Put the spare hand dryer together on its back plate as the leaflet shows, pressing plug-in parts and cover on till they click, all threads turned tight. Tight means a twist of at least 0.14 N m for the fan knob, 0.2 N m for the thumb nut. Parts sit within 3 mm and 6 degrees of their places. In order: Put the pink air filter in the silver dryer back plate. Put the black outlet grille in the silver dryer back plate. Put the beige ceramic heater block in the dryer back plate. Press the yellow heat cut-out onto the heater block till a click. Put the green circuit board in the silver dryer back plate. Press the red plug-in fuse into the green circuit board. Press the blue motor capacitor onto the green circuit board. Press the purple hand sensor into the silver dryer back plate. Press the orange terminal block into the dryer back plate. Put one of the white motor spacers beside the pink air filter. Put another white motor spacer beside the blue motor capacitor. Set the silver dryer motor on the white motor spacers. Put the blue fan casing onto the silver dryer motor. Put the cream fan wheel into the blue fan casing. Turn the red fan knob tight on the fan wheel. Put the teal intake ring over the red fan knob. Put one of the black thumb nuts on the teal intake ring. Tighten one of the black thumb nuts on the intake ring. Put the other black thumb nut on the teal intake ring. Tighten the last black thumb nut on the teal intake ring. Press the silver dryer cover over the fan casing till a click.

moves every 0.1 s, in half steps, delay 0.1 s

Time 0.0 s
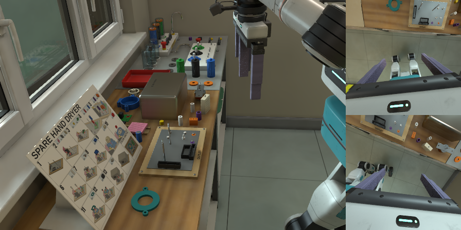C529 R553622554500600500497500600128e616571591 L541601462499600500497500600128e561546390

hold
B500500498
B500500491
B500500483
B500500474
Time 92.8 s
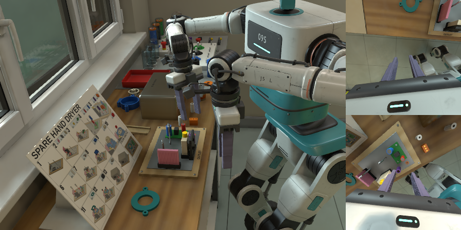C529 R504663537507599491586498550055e498602619 L522642438500600500496500600040e585577397

R509536604514574504500
R510538598514570504500
R508540586512562503500
R505544559510542502500
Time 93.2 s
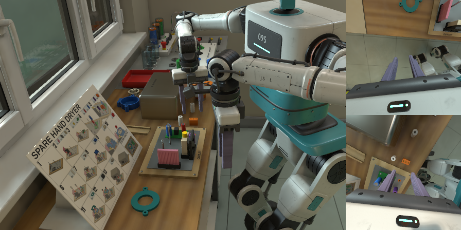C529 R506671559501600498600499500055e509603635 L522642438500600500496500600040e585577397

R503546532505522502500
R501536512502510501500
R500522504
R498510499
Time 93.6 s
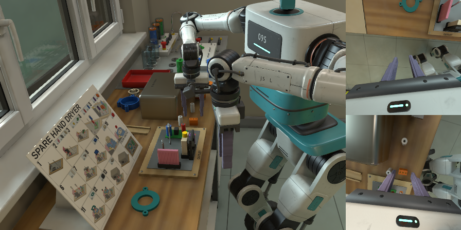C529 R506679563500600500599500489055e512606638 L522642438500600499496501600040e585577397

hold
hold
hold
R500506500
R500514500
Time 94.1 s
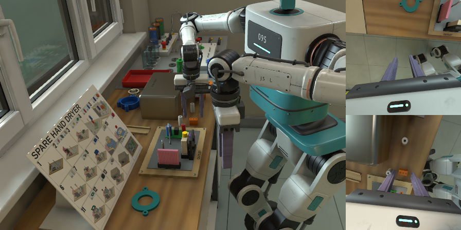C529 R506680563500600500599500489055e511606637 L522642438500600499496501600040e585577397

R500522500500502500500
R500526500
R500524500
R498516499
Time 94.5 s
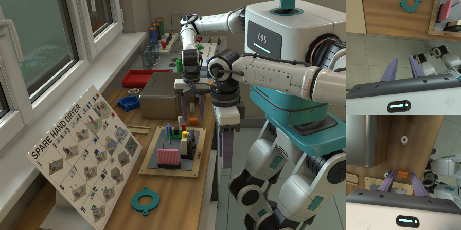C529 R506685563500600500599500488055e512608637 L522642438500600499496501600040e585577397

R500508500
hold
hold
R500500500500502500470
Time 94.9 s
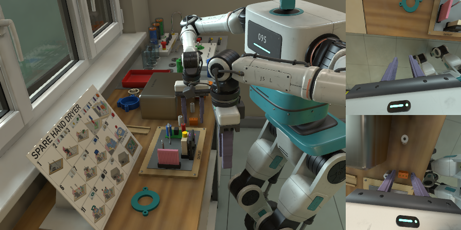C529 R506686563500600500599500488055e512609637 L522642438500600499496501600040e585577397

hold
hold
hold
hold
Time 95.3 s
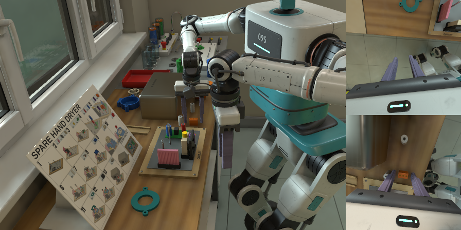C529 R506686563500600500599500487034e512609637 L522642438500600499496501600040e585577397

hold
hold
hold
R500490500e496488498
R500480500500498500500
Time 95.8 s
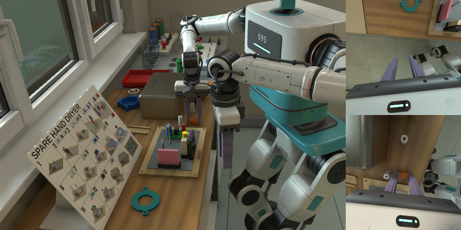C529 R506685563500600500599500487033e511608637 L522642438500600499496501600040e585577397

R498468495500488500500
R499460487500476500500
R500462476500456500500
R498472469500436500500
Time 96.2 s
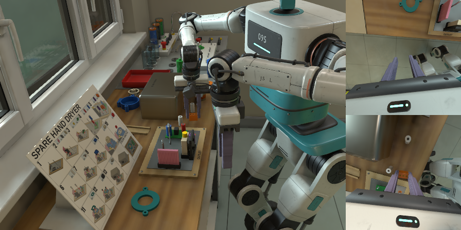C529 R506677560500600500600500507033e509605635 L522642438500600499496501600040e585577397

R496478463500426500500
R497478462500424500500
R498478460500422500500
R498480460500422500500
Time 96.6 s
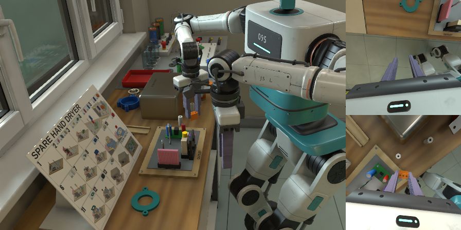C529 R506672552500600500580500560033e503604627 L522642438500600499496501600040e585577397

R498482460500422500500e474484456
R498486460500422500500e476488459
R497490462500422500500e480494461
R497496462500426500500e482496462
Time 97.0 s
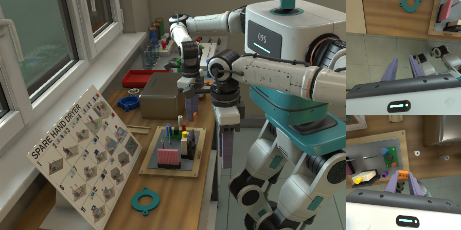C529 R505669543500600500532500595033e498602617 L522642438500600499496501600040e585577397

R497506466499436502500
R500518476499452502500
R499530487500472500500
R500536496
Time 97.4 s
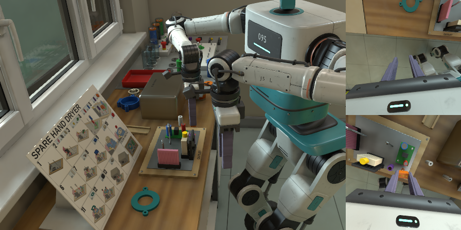C529 R505673537500600500495500600033e495603612 L522642438500600499496501600040e585577397

R500532500498498499500
R500520500
R500508500
hold
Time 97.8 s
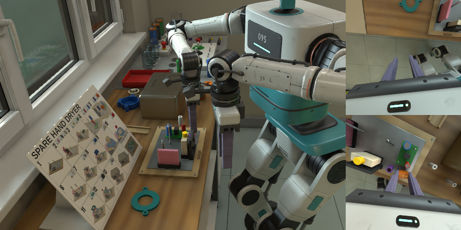C529 R505678537500600500494500600033e496606612 L522642438500600499496501600040e585577397

R500500500
hold
R500502500502500501500
R500506500502502501500
R498510499502506501500
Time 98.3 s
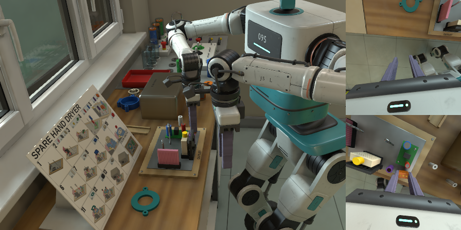C529 R505678537500600500495500600033e496606611 L522642438500600499496501600040e585577397

R500512500500512500500
R500510500500518500500
R500508500500520500500
R500508500500518500500
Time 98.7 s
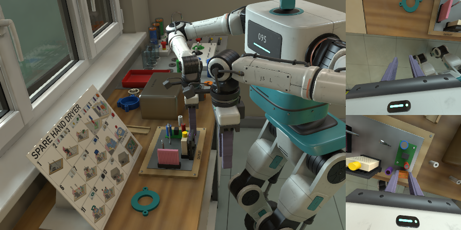C529 R505681537500600501507499600033e496607611 L522642438500600499496501600040e585577397

R500506500500518500500
R500504500500516500500
R500502500500510500500
hold
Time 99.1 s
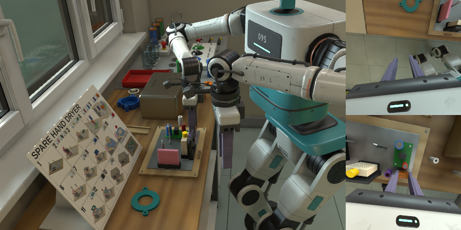C529 R505681537500600501518499598033e496608611 L522642438500600499496501600040e585577397

hold
R500508500
R500516500
R500522500
R500528500
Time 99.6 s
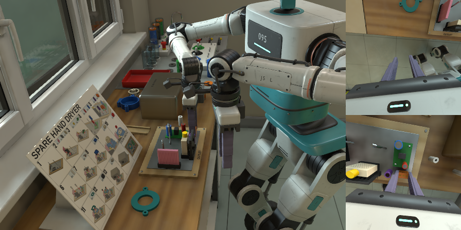C529 R505682537499600501518499598033e496608611 L522642438500600499496501600040e585577397

R500528500
R500528500500500500500
hold
hold
R500514500
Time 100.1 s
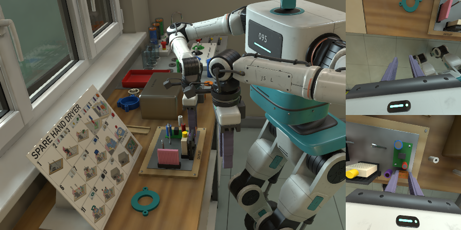C529 R505682537499600501518499598033e496609611 L523642438500600499496501600040e585577397

R500504500500500500511
R500502500
R498500499
hold
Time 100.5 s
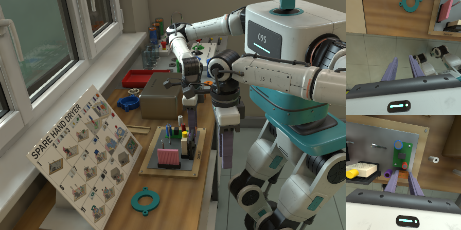C529 R505682537500600501518499598044e496609611 L522642438500600499496501600040e585577397

hold
R500492500
R500480500
R500462500
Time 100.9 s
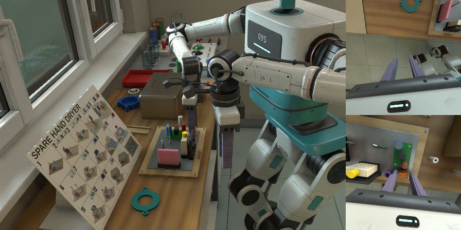C529 R505680537499600501518500598044e496608611 L522642438500600499496501600040e585577397

R499450502500502500500
R494452513500516500500
R488464527500532500504
R481482544500550500500
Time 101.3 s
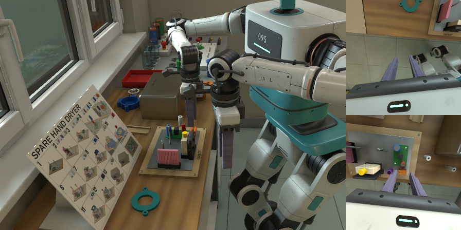C529 R503670540499600500530500595044e497603615 L522642438500600499496501600040e585577397

R475496557501566498500
R472508564501574498500
R470516563500576500500e536496564
R471524562500574500500e535494555
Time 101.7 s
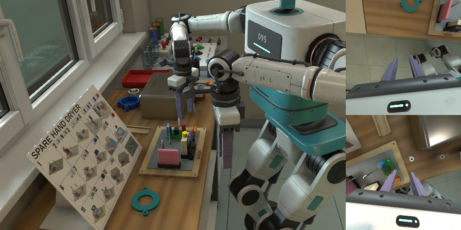C529 R497671553500600500575500566048e503602628 L522642438500600499496501600040e585577397

R473526556500568500500e534498547
R481522544500552500500e527502534
R488516527502532501500e515502520
R494508513502514501500e508506508
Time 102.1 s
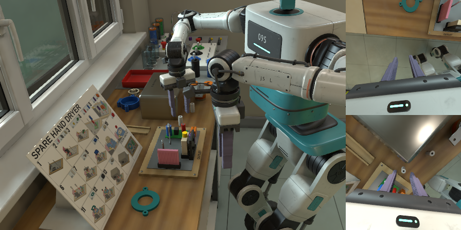C529 R493676563501600500595499532048e509602636 L522642438500600499496501600040e585577397

R498502504500504500500e503500503
hold
hold
R501508498
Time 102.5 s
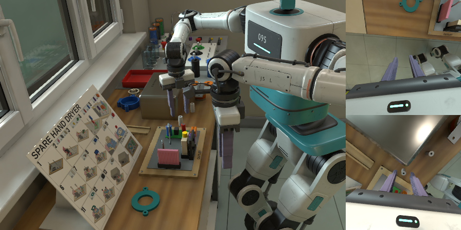C529 R493676564501600500596499530048e510602636 L522642438500600499496501600040e585577397

R501516498
R502526501
R500532500
R500528500499500502500
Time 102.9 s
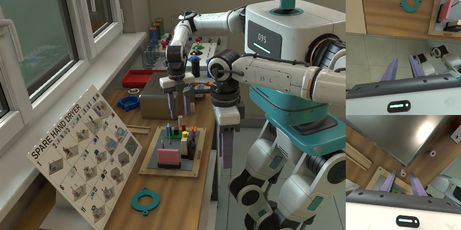C529 R493681563501600500595499530048e509604636 L522642438500600499496501600040e585577397

R500520500
R500510500
hold
hold
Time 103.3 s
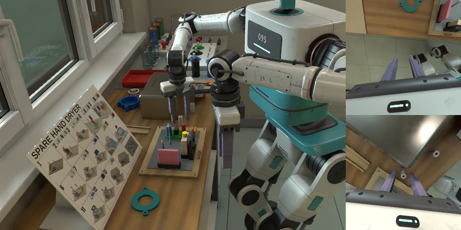C529 R493684563500600500595500530048e510605636 L522642438500600499496501600040e585577397

R500500500500500500460
R500500500500500500460
R500500500500500500460
hold
R500500500500500500469
hold
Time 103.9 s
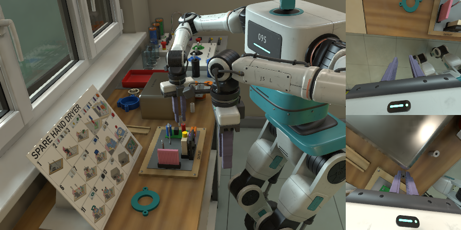C529 R493684563500600500595500530016e510605636 L522642438500600499496501600040e585577397

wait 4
R500490500
R501478498
R497460486
R493446471
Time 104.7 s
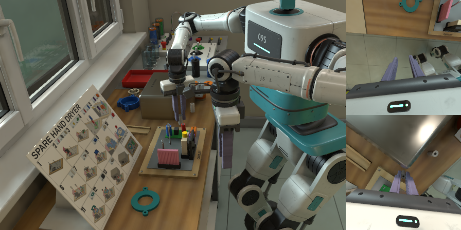C529 R493681563500600500595500530016e510605636 L522642438500600499496501600040e585577397

R486442446
R483442425
R480442415
R479442412500498500500
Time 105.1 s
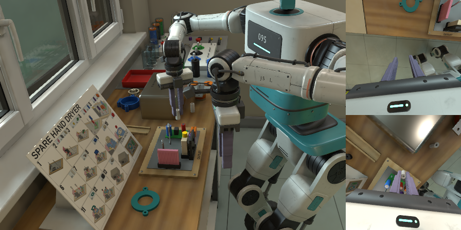C529 R490668550500600500595500530016e499601622 L522642438500600499496501600040e585577397

R479444412
R480448411
R479460408
R476474405499498502500
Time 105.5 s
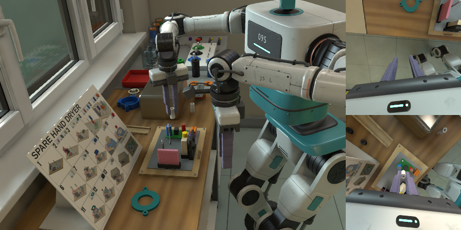C529 R485656530500600501595499531016e492597601 L522642438500600499496501600040e585577397

R476488400
R477496398
R478504405
R479508419499498502500
